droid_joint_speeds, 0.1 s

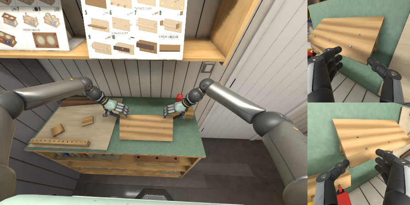R joints 64 33 -70 74 -71 2 33, 597 -97 1010, -1 49 -87, 0 87 49, 65, tips 0 -33 144, 23 49 146, 0 50 147, -23 50 147. L joints 84 47 -107 75 -53 27 32, 595 248 1010, -1 -50 -87, 0 87 -50, 63, tips 0 31 143, 23 -50 147, 0 -50 147, -23 -49 146. Torso joints 915. Base. Head 2 47. Camera 138 4 1641, 68 3 -73, 4 -100 0

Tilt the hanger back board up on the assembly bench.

[0.01, 0.00, 0.00, -0.04, -0.01, 0.02, -0.03, 0.53, 0.000, -0.026, 0.013, 0.000, 0.000, 0.000, 0.000, 0.000, 0.000, 0.000, 0.000, 0.000, 0.00, -0.02, -0.01, -0.06, -0.01, 0.03, -0.03, 0.54, 0.000, 0.039, 0.012, 0.000, 0.000, 0.000, 0.000, 0.000, 0.000, 0.000, 0.000, 0.000, -0.001, 0.000, 0.000, 0.00, 0.00, 0.00]
